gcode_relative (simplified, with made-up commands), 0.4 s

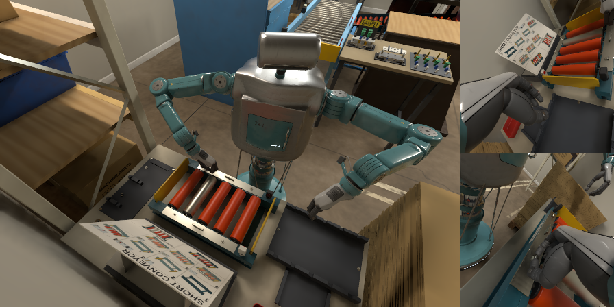R 323 -230 72, 1 1 -100, 18 98 1, 2, tips 18 34 107, 19 57 109, 7 44 72. L 479 240 247, 0 -1 -100, -71 70 -1, 20, tips 15 -29 125, 21 -64 125, 4 -64 125. Base. Camera 897 58 941, -62 -20 -76, -31 95 1

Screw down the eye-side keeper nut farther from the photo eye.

T1 G91 G1 X0.0 Y0.0 Z0.0 A0.0 B0.0 C0.0 S5.9
T1 M100 (thumb) -2.3 -6.8 1.1
T1 M100 (index) -0.7 9.6 1.9
